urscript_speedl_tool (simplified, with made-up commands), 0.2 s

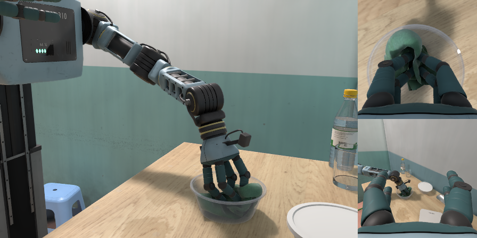R -169 -67 446, 93 7 36, 37 -11 -92, 112, tips 19 -66 131, 19 66 131, -19 66 131, -19 -66 131. L 117 314 638, 27 91 -31, -76 0 -66, 0, tips 19 3 130, 19 -13 131, -19 -9 131, -19 8 131. Camera 352, 0 22 98, 100 -1 0

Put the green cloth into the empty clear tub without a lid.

right: speedl(in_tool([0.000, 0.000, 0.000, 0.00, 0.00, 0.00]), a=5)
right: rq_move(0)
right: set_thumb([0.000, 0.000, 0.000])
right: set_index([0.000, 0.000, 0.000])
right: set_middle([0.000, 0.000, 0.000])
right: set_ring([0.000, 0.000, 0.000])
left: speedl(in_tool([0.000, 0.000, 0.000, 0.00, 0.00, 0.00]), a=5)
left: rq_move(251)
left: set_thumb([0.000, 0.101, 0.031])
left: set_index([0.000, -0.091, 0.035])
left: set_middle([0.000, -0.111, 0.040])
left: set_ring([0.000, 0.111, 0.040])
